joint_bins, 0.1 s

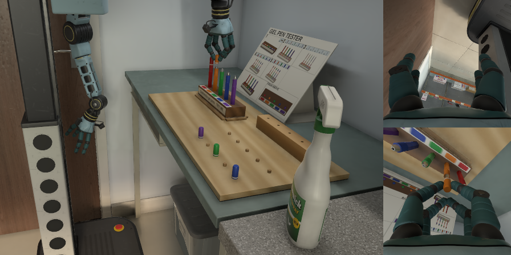R joints 80 30 -90 93 77 -79 -58, 505 -71 1097, 12 8 -99, -54 84 0, 9, tips 18 -12 131, 19 13 131, -19 5 130, -19 -6 130. L joints -12 21 -51 44 -147 48 -46, -20 284 642, -51 8 -86, 27 -93 -25, 112, tips 19 66 131, 19 -66 131, -19 -66 131, -19 66 131. Torso joints 899. Base. Camera 15 -1149 1323, 32 86 -40, 94 -32 5

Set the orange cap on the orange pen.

127 127 127 127 126 129 128 0 128 127 128 128 129 128 128 128 128 128 128 128 128 128 128 128 128 128 128 255 128 128 128 128 128 128 128 128 128 128 128 128 128 128 128 128
